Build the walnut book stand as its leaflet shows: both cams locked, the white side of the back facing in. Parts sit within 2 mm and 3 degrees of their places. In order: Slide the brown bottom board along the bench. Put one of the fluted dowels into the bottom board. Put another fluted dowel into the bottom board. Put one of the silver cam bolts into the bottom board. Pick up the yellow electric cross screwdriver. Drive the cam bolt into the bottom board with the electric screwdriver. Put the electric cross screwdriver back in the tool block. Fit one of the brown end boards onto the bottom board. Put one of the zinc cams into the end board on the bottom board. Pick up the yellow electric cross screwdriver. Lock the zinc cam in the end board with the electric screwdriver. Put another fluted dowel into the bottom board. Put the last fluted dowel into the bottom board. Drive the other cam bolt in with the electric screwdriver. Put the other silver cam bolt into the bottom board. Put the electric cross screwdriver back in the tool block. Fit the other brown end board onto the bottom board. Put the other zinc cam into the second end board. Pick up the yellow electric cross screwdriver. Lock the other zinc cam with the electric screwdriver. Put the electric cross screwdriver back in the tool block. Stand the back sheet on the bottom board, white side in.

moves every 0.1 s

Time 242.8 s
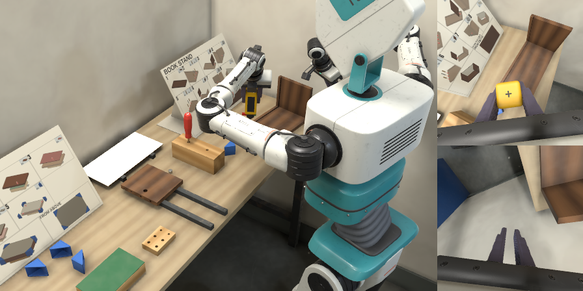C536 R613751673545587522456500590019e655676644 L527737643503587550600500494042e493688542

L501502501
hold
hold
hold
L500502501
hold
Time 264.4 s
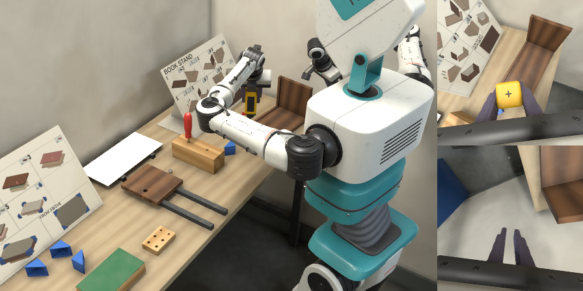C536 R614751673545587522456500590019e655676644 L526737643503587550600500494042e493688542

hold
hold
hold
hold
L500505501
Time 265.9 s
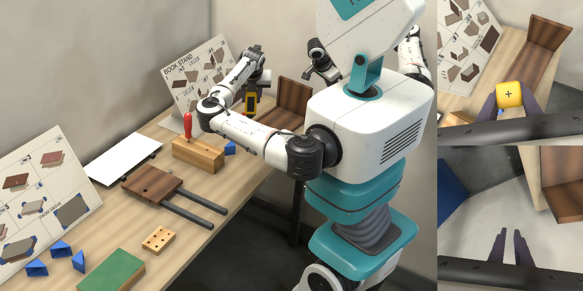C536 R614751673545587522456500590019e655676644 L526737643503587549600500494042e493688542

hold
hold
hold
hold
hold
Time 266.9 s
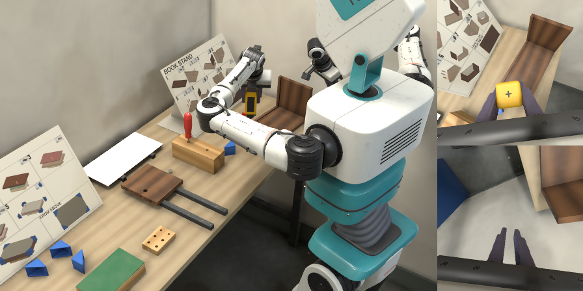C536 R614751673545587522456500590019e655676644 L526737643503587549600500494042e493688542

hold
hold
hold
hold
hold
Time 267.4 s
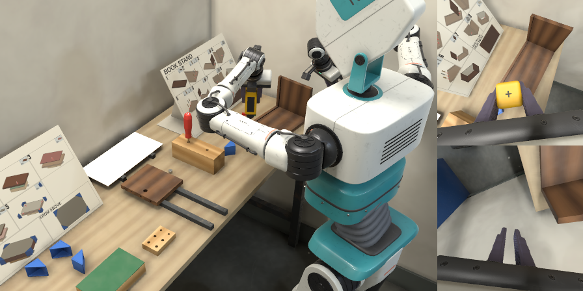C536 R614751673545587522456500590019e655676644 L526737643503587549600500494042e493688542

hold
hold
hold
hold
hold
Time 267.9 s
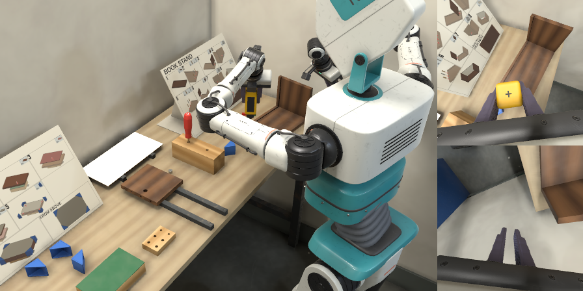C536 R614751673545587522456500590019e655676644 L526737643503587549600500494042e493688542

hold
hold
hold
hold
hold
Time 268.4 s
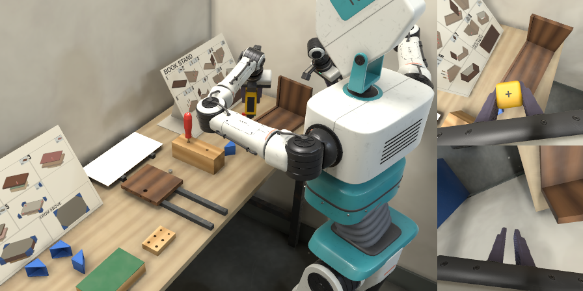C536 R614751673545587522456500590019e655676644 L526737643503587549600500494042e493688542

hold
hold
hold
hold
hold
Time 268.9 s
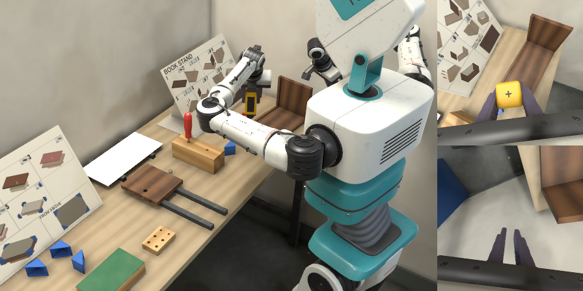C536 R614751673545587522456500590019e655676644 L526737643503587549600500494042e493688542

hold
hold
hold
hold
hold
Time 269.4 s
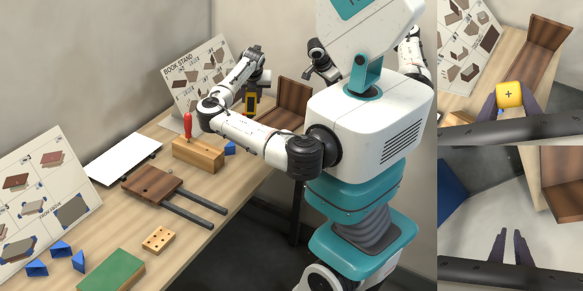C536 R614751673545587522456500590019e655676644 L526737643503587549600500494042e493688542

hold
hold
hold
L500505501
L500506501
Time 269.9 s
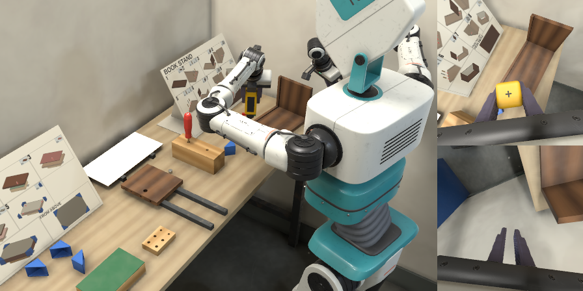C536 R614750673545587522456500590019e655676644 L526737643503587549600500494042e493688542

L500507501
L501508501
L500509502
L500510502
L500511502
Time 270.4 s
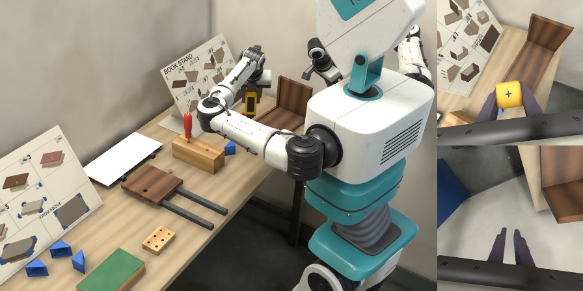C536 R614750673545587522456500590019e655676644 L526737643503587549600500494042e494688543

hold
L500512502
hold
hold
hold
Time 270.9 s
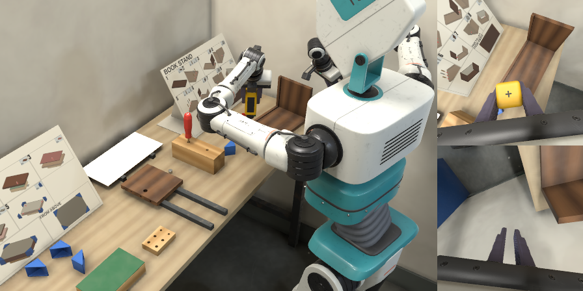C536 R614750673545587522456500590019e655676644 L526738643503587549600500495042e494689543

hold
L501511502
hold
hold
hold
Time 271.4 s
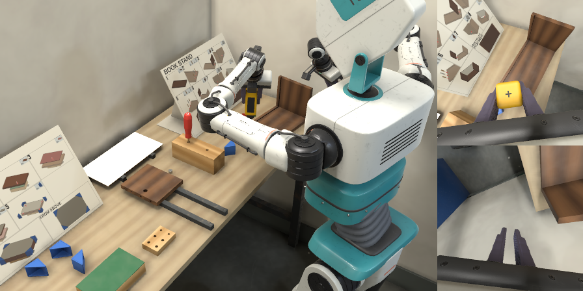C536 R614750673545587522456500590019e655676644 L527738643502587549600500495042e494689543

L500511502
hold
hold
hold
hold
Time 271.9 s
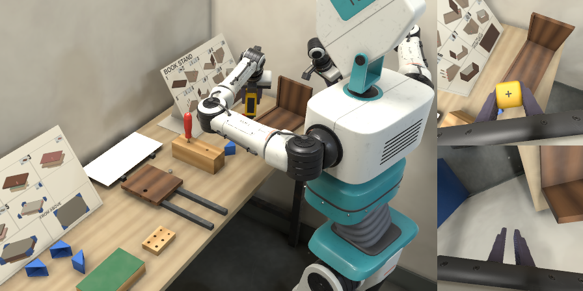C536 R614750673545587522456500590019e655676644 L526738643503587549600500495042e494689543

hold
hold
L500511502
hold
hold
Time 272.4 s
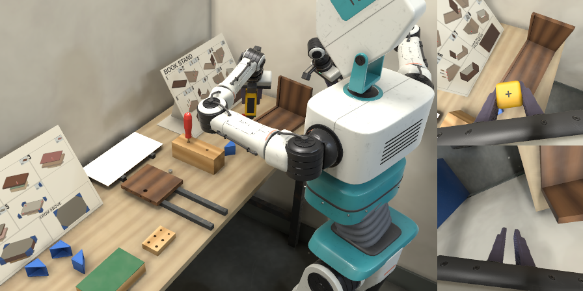C536 R614750673545587522456500590019e655676644 L526738643503587549600500495042e494689543

hold
hold
L501511501
hold
hold
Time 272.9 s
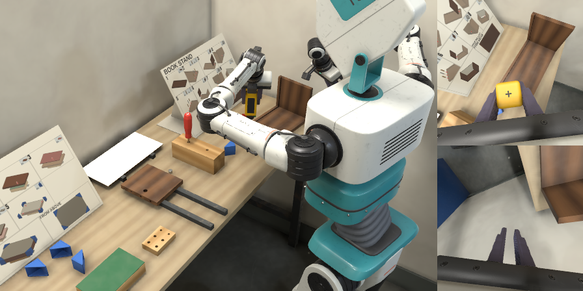C536 R614750673545587522456500590019e655676644 L527739643502587549600500495042e494689543

L500511502
hold
hold
L501512502
hold
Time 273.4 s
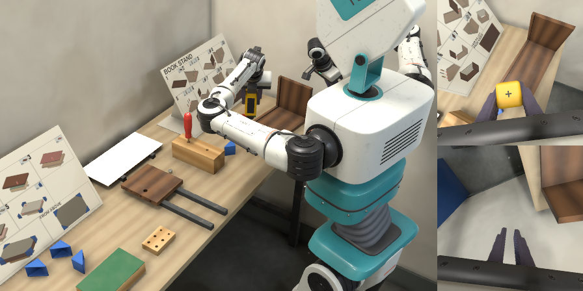C536 R614750673545587522456500590019e655676644 L526739643502587549600500495042e494689543

hold
hold
hold
hold
L500512501
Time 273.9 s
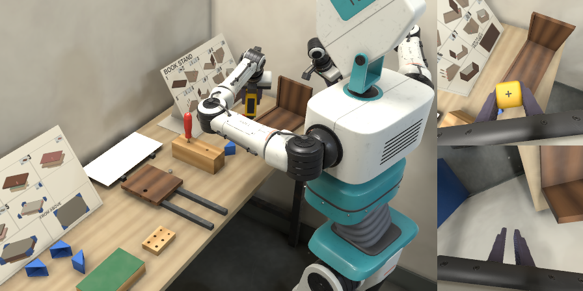C536 R614750673545587522456500590019e655676644 L526739643502587549600500495042e494689543

hold
hold
L501512502
hold
hold
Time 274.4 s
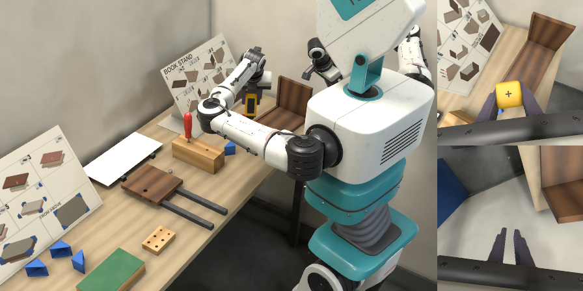C536 R614750673545587522456500590019e655676644 L526739643502587549600500495042e494689543

hold
hold
hold
hold
hold
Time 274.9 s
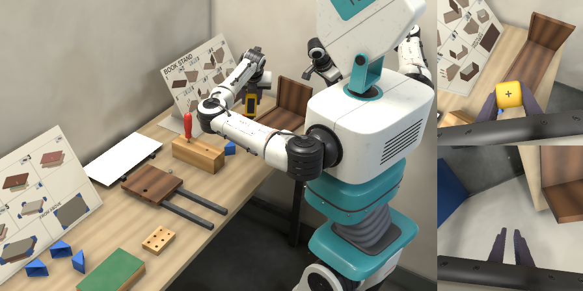C536 R614750673545587522456500590019e655676644 L526739643502587549600500495042e494689543

hold
hold
hold
hold
hold
hold
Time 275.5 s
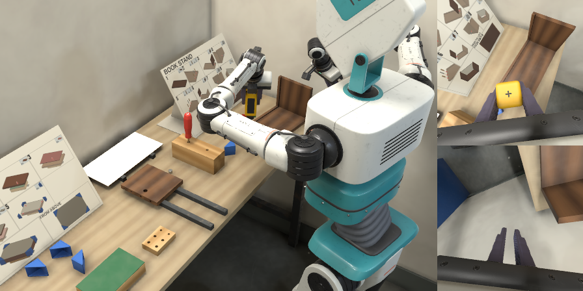C536 R614750673545587522456500590019e655676644 L526739643502587549600500495042e494689543

L500505501
L500498500
L500486500
L499474499501499500500
L489472492499492500500
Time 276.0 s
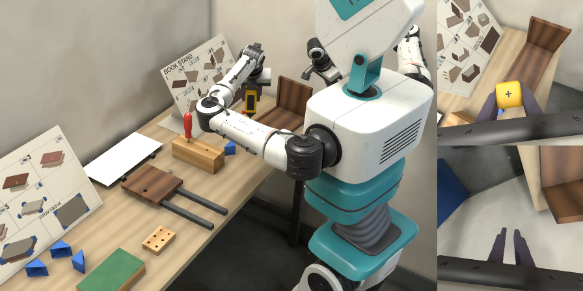C536 R613751673545587522456500590019e655676644 L526733643503587550600500495042e493687542

L478478484497485499500
L466486477497478499500e488485487
Re499497500 L459492472497473500500e486487484
L457495470497471500500e487490484
L456496470498470500500
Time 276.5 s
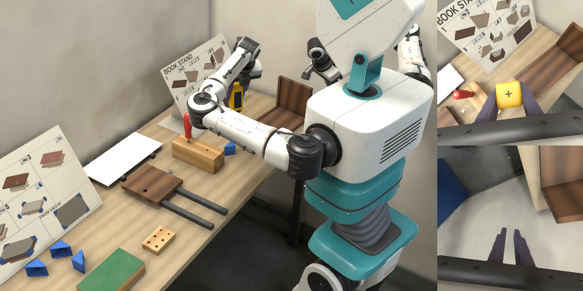C536 R613750673545587522456500590019e655675644 L508726630484589543593500536042e487680535

L456499470500470501500
L456499470501470502500
L457499469502470503500
L461498471503472503500
L476499482502483502500e496497493
